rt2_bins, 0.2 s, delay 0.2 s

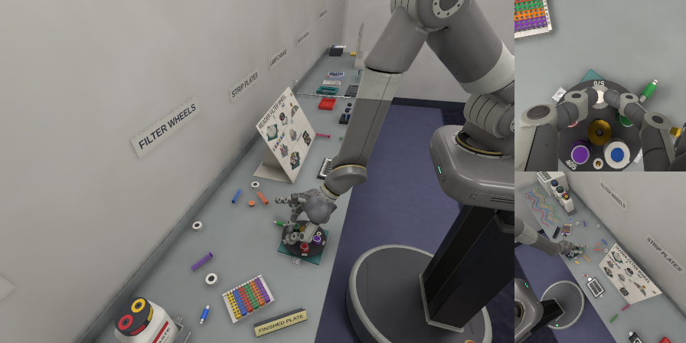R 544 245 64, 51 25 -83, 47 -88 3, 6, tips 0 -15 175, 30 125 157, 0 14 178, -30 125 157. Camera 431 757 744, 30 -72 -62, -95 -31 -9

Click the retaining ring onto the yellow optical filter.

0 128 128 122 128 128 128 242 128 127 128 128 128 128 128 128 128 128 128 128
